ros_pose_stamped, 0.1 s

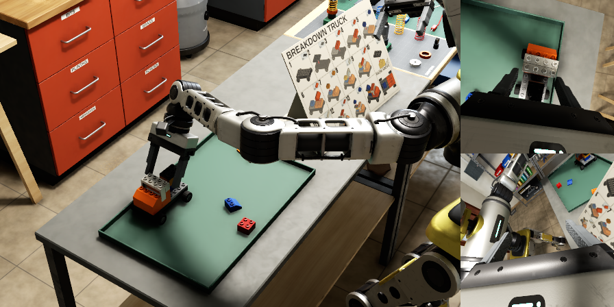R 325 -66 1171, -39 79 -48, 89 20 -40, 110. L 473 558 931, -13 47 -88, 96 27 0, 74. Base. Camera -611 1185 1989, 62 -48 -62, -62 -79 -1
right_pose: {position: {x: 0.3248, y: -0.0660, z: 1.1710}, orientation: {x: -0.613, y: -0.603, z: -0.161, w: 0.485}}
right_gripper: {position: 0.1100}
left_pose: {position: {x: 0.4731, y: 0.5576, z: 0.9310}, orientation: {x: -0.587, y: -0.770, z: -0.151, w: 0.198}}
left_gripper: {position: 0.0738}
base: {forward: 0.0000, left: 0.0000, turn_left: 0.000}

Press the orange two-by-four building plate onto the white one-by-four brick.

right_pose: {position: {x: 0.3248, y: -0.0661, z: 1.1709}, orientation: {x: -0.613, y: -0.603, z: -0.161, w: 0.485}}
left_pose: {position: {x: 0.4739, y: 0.5569, z: 0.9340}, orientation: {x: -0.587, y: -0.771, z: -0.151, w: 0.197}}
base: {forward: -0.0001, left: 0.0000, turn_left: 0.000}
